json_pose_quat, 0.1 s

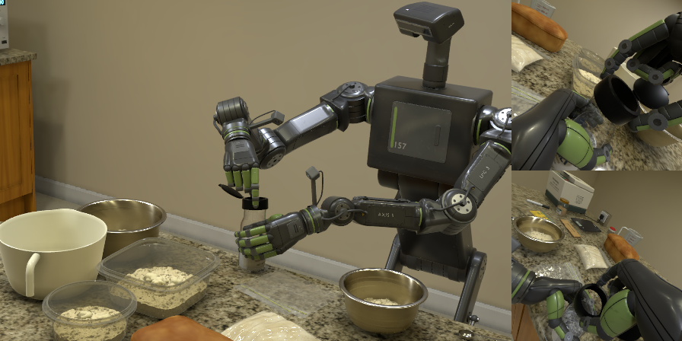R 659 -176 1073, 9 28 -95, 81 54 24, 33, tips 17 14 124, 15 78 125, 6 45 62, -10 43 56, -22 41 51. L 667 -195 989, 18 -92 -36, -98 -18 -2, 32, tips 16 -17 123, 21 -63 124, 5 -65 125, -13 -72 121, -28 -75 109. Camera 2110 645 1694, -83 -47 -31, -51 86 6
{"right": {"position": [0.659, -0.176, 1.073], "rotation": [0.026, -0.454, -0.878, -0.148], "gripper": 0.033, "thumb": [0.017, 0.014, 0.124], "index": [0.015, 0.078, 0.125], "middle": [0.006, 0.045, 0.062], "ring": [-0.010, 0.043, 0.056], "little": [-0.022, 0.041, 0.051]}, "left": {"position": [0.667, -0.195, 0.989], "rotation": [0.356, 0.631, -0.531, 0.440], "gripper": 0.032, "thumb": [0.016, -0.017, 0.123], "index": [0.021, -0.063, 0.124], "middle": [0.005, -0.065, 0.125], "ring": [-0.013, -0.072, 0.121], "little": [-0.028, -0.075, 0.109]}}

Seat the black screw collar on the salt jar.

{"right": {"position": [0.663, -0.172, 1.071], "rotation": [0.024, -0.427, -0.893, -0.141], "gripper": 0.018, "thumb": [0.020, 0.057, 0.110], "index": [0.021, 0.034, 0.108], "middle": [0.007, 0.045, 0.062], "little": [-0.021, 0.041, 0.051]}, "left": {"position": [0.667, -0.196, 0.989], "rotation": [0.356, 0.630, -0.533, 0.440], "gripper": 0.017, "thumb": [0.015, -0.053, 0.113], "index": [0.020, -0.043, 0.117], "middle": [0.004, -0.054, 0.120], "ring": [-0.012, -0.064, 0.120], "little": [-0.027, -0.073, 0.109]}}
